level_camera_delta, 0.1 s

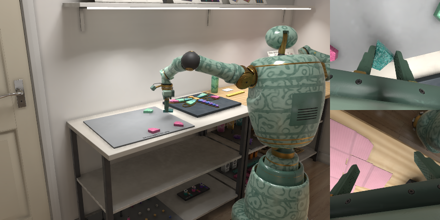R 941 485 2017, 0 100 0, -22 0 -98, 110. L 11 573 1698, -1 100 -1, -8 1 100, 38. Base. Camera 638, 0 32 95, 100 0 0

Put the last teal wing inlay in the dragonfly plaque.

R500500500 L523487526500521499497 B500500500
